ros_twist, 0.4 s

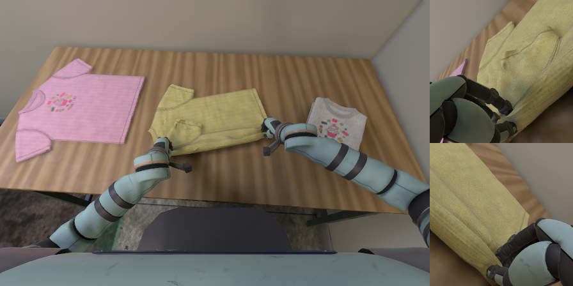R 442 -179 19, 10 2 -99, 97 21 10, 0, tips 14 37 102, 17 49 105, 3 47 104. L 370 156 20, 11 2 -99, -97 -22 -11, 0, tips 15 -38 102, 23 -49 105, 3 -46 104. Base. Head 0 58. Camera 96 -1 609, 47 0 -88, 0 -100 0

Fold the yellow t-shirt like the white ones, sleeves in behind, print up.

right_twist: {linear: {x: -0.016, y: -0.005, z: 0.001}, angular: {x: 0.00, y: 0.00, z: 0.16}}
right_gripper: {position: 0.000}
right_thumb: {thumb_x: 0.000, thumb_y: 0.000, thumb_z: 0.000}
right_index: {index_x: 0.000, index_y: 0.000, index_z: 0.000}
right_middle: {middle_x: 0.000, middle_y: 0.000, middle_z: 0.000}
left_twist: {linear: {x: -0.063, y: -0.014, z: 0.000}, angular: {x: -0.01, y: 0.00, z: 0.16}}
left_gripper: {position: 0.000}
left_thumb: {thumb_x: 0.000, thumb_y: 0.000, thumb_z: 0.000}
left_index: {index_x: 0.000, index_y: 0.000, index_z: 0.000}
left_middle: {middle_x: 0.000, middle_y: 0.000, middle_z: 0.000}
cmd_vel: {linear: {x: 0.000, y: 0.000}, angular: {z: 0.000}}
head: {pan: 0.00, tilt: 0.00}
